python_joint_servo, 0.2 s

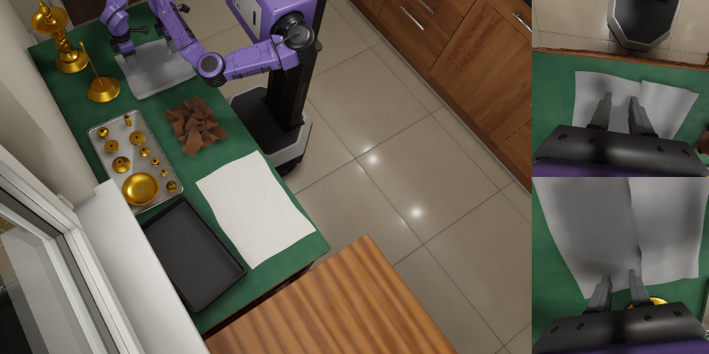R joints 112 32 49 92 96 69 -153, 539 -154 34, 0 9 -100, 0 100 9, 31. L joints 73 -12 94 79 -65 -123 132, 368 -157 34, 0 9 -100, 1 100 9, 31. Torso joints 691. Base. Camera 680 968 1335, -25 -33 -91, -87 49 7
right.servo_j([1.960, 0.552, 0.861, 1.599, 1.667, 1.200, -2.670])
right.gripper.move(0.031)
left.servo_j([1.268, -0.205, 1.647, 1.376, -1.139, -2.154, 2.301])
left.gripper.move(0.031)
torso.move(0.691)
base.move(0.000, 0.000, 0.000)

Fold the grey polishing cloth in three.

right.servo_j([1.991, 0.581, 0.818, 1.603, 1.640, 1.232, -2.700])
left.servo_j([1.243, -0.271, 1.678, 1.293, -1.206, -2.109, 2.255])
